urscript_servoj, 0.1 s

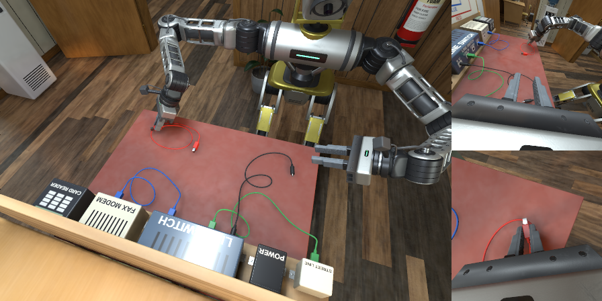R joints 96 89 -99 122 -124 86 91, 389 -469 21, 30 -43 -85, -83 -56 -1, 13. L joints 72 46 -56 89 -45 71 -59, 469 82 180, -11 -93 -34, -99 12 0, 27. Torso joints 224. Base. Camera 867 -15 702, -53 -21 -82, -32 95 -4
servoj([1.6674, 1.5519, -1.7355, 2.1294, -2.1606, 1.5082, 1.5908]) # right
rq_move(225) # right
servoj([1.2510, 0.7968, -0.9747, 1.5475, -0.7799, 1.2446, -1.0358]) # left
rq_move(193) # left
set_torso([0.224])
set_base([0.000, 0.000, 0.0000])

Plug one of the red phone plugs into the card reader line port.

servoj([1.6781, 1.5545, -1.7207, 2.1392, -2.1468, 1.5301, 1.5850]) # right
rq_move(255) # right
servoj([1.2514, 0.7879, -0.9781, 1.5470, -0.7857, 1.2375, -1.0330]) # left
